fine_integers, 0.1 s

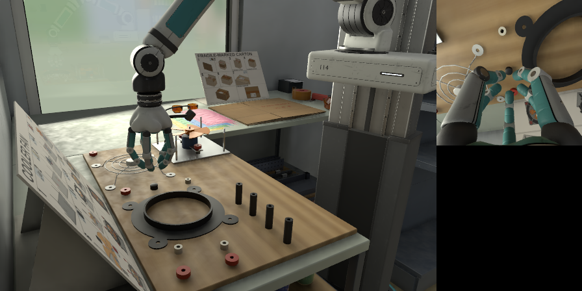R 615 -252 907, 0 0 -100, 99 11 0, 32, tips 0 -24 147, 23 -8 147, 14 19 146, -14 20 147, -23 -7 147. Base. Camera 1072 445 1243, -66 -67 -33, -71 70 1
61462,-25213,90744,-20931,-23367,15,3197,0,-2406,14676,2264,-755,14666,1392,1935,14645,-1380,1971,14667,-2274,-726,14660,0,0,0

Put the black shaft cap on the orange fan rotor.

61491,-25308,89553,-20933,-23363,17,3169,0,-2399,14677,2220,-721,14667,1360,1930,14643,-1403,1959,14727,-2222,-732,14678,-3,2,0
